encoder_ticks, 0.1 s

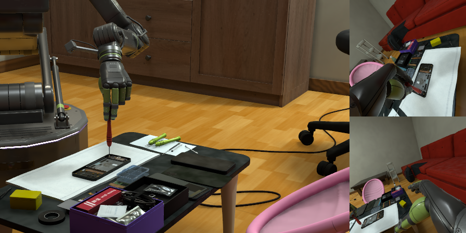R joints 30 38 -24 82 101 -42 1, 579 -169 519, 6 86 -50, 97 6 22, 96, tips 15 -12 123, 21 106 124, 4 106 125, -13 107 122, -28 104 102. L joints 14 35 -21 105 19 -65 31, 512 263 392, 11 -3 -99, -99 -3 -11, 0, tips 13 -41 124, 24 -56 126, 6 -54 125, -11 -43 56, -22 -42 51. Torso joints 13. Camera 1878 70 796, -93 25 -28, 25 97 2
2385,2479,1770,2979,3195,1574,2059,96,15,-12,123,21,106,124,4,106,125,-13,107,122,-28,104,102,2210,2452,1808,3245,2266,1313,2403,0,13,-41,124,24,-56,126,6,-54,125,-11,-43,56,-22,-42,51,13

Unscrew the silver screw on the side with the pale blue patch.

2385,2479,1770,2979,3195,1574,2059,96,15,-12,123,21,106,124,4,106,125,-13,107,122,-28,104,102,2211,2376,1813,3253,2114,1213,2528,0,16,-51,121,22,-48,123,6,-52,124,-11,-44,56,-22,-42,51,13
